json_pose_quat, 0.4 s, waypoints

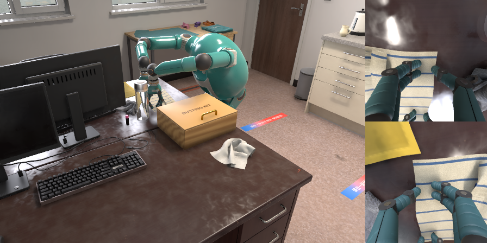R 554 -34 17, 0 -1 -100, -99 14 0, 21, tips 0 -20 145, 12 18 146, -12 18 146. L 579 129 19, 0 0 -100, 100 -9 0, 19, tips 0 19 145, 12 -18 147, -12 -18 147. Base. Camera 1302 1485 810, -49 -71 -51, -83 56 1
{"right": {"position": [0.554, -0.034, 0.017], "rotation": [0.003, 0.657, -0.754, 0.002], "gripper": 0.021, "thumb": [0.000, -0.020, 0.145], "index": [0.012, 0.018, 0.146], "middle": [-0.012, 0.018, 0.146]}, "left": {"position": [0.579, 0.129, 0.019], "rotation": [0.000, -0.738, -0.675, 0.000], "gripper": 0.019, "thumb": [0.000, 0.019, 0.145], "index": [0.012, -0.018, 0.147], "middle": [-0.012, -0.018, 0.147]}, "base": [0.000, 0.000, 0.000]}

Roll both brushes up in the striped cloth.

{"right": {"position": [0.554, -0.035, 0.012], "gripper": 0.003, "thumb": [0.000, -0.008, 0.141], "index": [0.012, 0.009, 0.143], "middle": [-0.012, 0.009, 0.143]}, "left": {"position": [0.579, 0.129, 0.014], "gripper": 0.020, "index": [0.012, -0.017, 0.147], "middle": [-0.012, -0.017, 0.147]}}
